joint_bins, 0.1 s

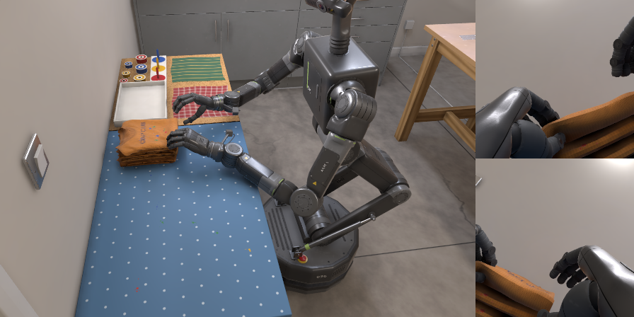R joints 30 35 -46 111 -50 -31 96, 571 -88 903, 81 38 -44, 47 1 88, 46, tips 15 16 124, 21 77 125, 4 77 125, -13 78 122, -28 80 109. L joints 31 22 -44 99 -61 -27 98, 609 40 883, 83 -37 -41, -44 1 -90, 3, tips 17 -41 123, 21 -59 125, 4 -59 124, -13 -55 122, -27 -56 109. Torso joints 224. Base. Camera 546 1095 1714, -12 -74 -66, -99 15 2

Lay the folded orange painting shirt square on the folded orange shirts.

136 136 121 133 147 122 117 124 128 128 128 128 128 128 128 128 128 128 128 128 128 128 128 128 128 128 128 128 128 128 0 128 128 128 128 128 128 128 128 128 128 128 128 128 128 128 128 128 128 128
